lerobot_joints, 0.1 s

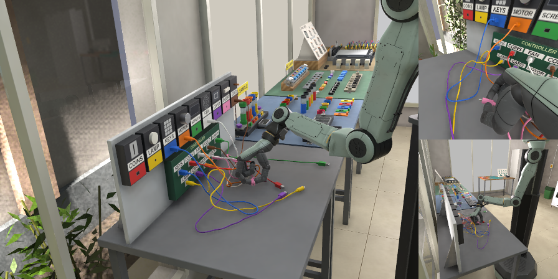R joints 74 8 88 43 -88 -41, 354 -362 890, 17 39 -91, 92 -40 0, 1, tips 22 40 128, 25 66 131, 8 54 76, -13 52 67. Torso joints 778. Base. Camera 825 767 1550, -26 -89 -36, -95 31 -8
{"j1.pos": 74.4, "j2.pos": 7.7, "j3.pos": 88.0, "j4.pos": 42.8, "j5.pos": -87.6, "j6.pos": -41.2, "grip.pos": 1, "thumb_x.pos": 22.0, "thumb_y.pos": 40.3, "thumb_z.pos": 128.0, "index_x.pos": 24.7, "index_y.pos": 65.9, "index_z.pos": 130.8, "middle_x.pos": 8.2, "middle_y.pos": 54.5, "middle_z.pos": 75.8, "ring_x.pos": -13.4, "ring_y.pos": 52.0, "ring_z.pos": 67.1, "t1.pos": 777.8, "forward.pos": 0.0, "left.pos": 0.0, "turn_left.pos": 0.0}

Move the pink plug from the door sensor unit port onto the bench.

{"j1.pos": 74.7, "j2.pos": 8.4, "j3.pos": 82.8, "j4.pos": 44.4, "j5.pos": -86.6, "j6.pos": -44.7, "grip.pos": 0, "thumb_x.pos": 24.4, "thumb_y.pos": 56.6, "thumb_z.pos": 120.3, "index_x.pos": 28.7, "index_y.pos": 47.6, "index_z.pos": 118.3, "middle_x.pos": 8.3, "middle_y.pos": 54.6, "middle_z.pos": 75.8, "ring_x.pos": -13.4, "ring_y.pos": 52.0, "ring_z.pos": 67.0, "t1.pos": 777.8, "forward.pos": 0.0, "left.pos": 0.0, "turn_left.pos": 0.0}
